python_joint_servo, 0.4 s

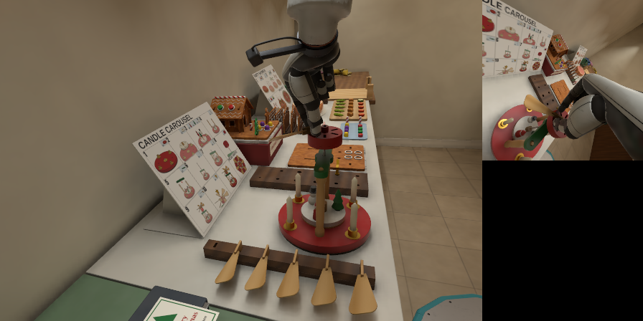R joints -4 25 84 -75 103 61, 622 -114 284, -23 -11 -97, 11 -99 8, 7, tips 21 45 176, 22 84 179, 9 62 101, -14 57 87, -31 56 79. Torso joints 536. Base. Camera 767 499 485, 3 -91 -41, -100 1 -10
arm.servo_j([-0.073, 0.442, 1.464, -1.301, 1.804, 1.057])
arm.gripper.move(0.007)
arm.move_thumb(0.021, 0.045, 0.176)
arm.move_index(0.022, 0.084, 0.179)
arm.move_middle(0.009, 0.062, 0.101)
arm.move_ring(-0.014, 0.057, 0.087)
arm.move_little(-0.031, 0.056, 0.079)
torso.move(0.536)
base.move(0.000, 0.000, 0.000)

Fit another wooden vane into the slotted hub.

arm.servo_j([-0.080, 0.444, 1.379, -1.340, 1.890, 0.958])
arm.gripper.move(0.004)
arm.move_thumb(0.021, 0.048, 0.176)
arm.move_index(0.022, 0.085, 0.179)
arm.move_middle(0.009, 0.062, 0.105)
arm.move_ring(-0.014, 0.056, 0.092)
arm.move_little(-0.030, 0.055, 0.085)
